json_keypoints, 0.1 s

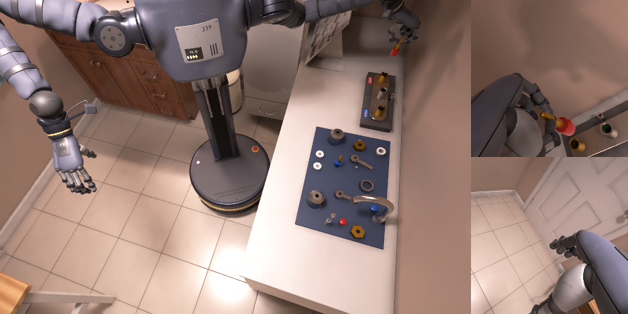R 351 -409 323, 0 0 -100, 100 0 0, 96, tips 15 -12 123, 21 106 124, 4 106 125, -13 107 122, -28 104 102. L 77 735 289, 6 10 -99, -47 -88 -11, 0, tips 17 -35 106, 19 -53 109, 7 -45 63, -10 -43 56, -22 -42 51. Base. Camera 800 0 1011, -49 3 -87, 21 97 -8
{"right": {"points": [351.2, -409.0, 443.0, 293.1, -408.9, 323.0, 409.1, -408.8, 323.0], "thumb": [14.9, -12.1, 123.1], "index": [21.1, 105.7, 124.2], "middle": [3.9, 106.3, 125.3], "ring": [-12.5, 106.7, 121.6], "little": [-28.2, 104.4, 102.2]}, "left": {"points": [70.3, 723.7, 407.9, 72.3, 726.5, 287.5, 81.7, 744.0, 289.7], "thumb": [17.5, -34.6, 106.4], "index": [19.1, -53.1, 108.6], "middle": [6.7, -45.3, 62.6], "ring": [-10.4, -42.6, 55.7], "little": [-21.9, -41.7, 51.1]}, "base": [0.0, 0.0, 0.000]}

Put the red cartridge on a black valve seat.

{"right": {"points": [351.2, -408.9, 443.0, 293.2, -408.9, 323.0, 409.2, -408.9, 323.0], "thumb": [14.9, -12.0, 123.1]}, "left": {"points": [44.3, 754.3, 387.7, 46.3, 757.8, 267.4, 55.9, 775.1, 269.7], "thumb": [19.1, -47.9, 99.3], "index": [21.6, -39.4, 98.9], "middle": [6.7, -44.5, 63.2], "ring": [-10.6, -42.8, 55.3], "little": [-21.2, -40.9, 52.0]}}
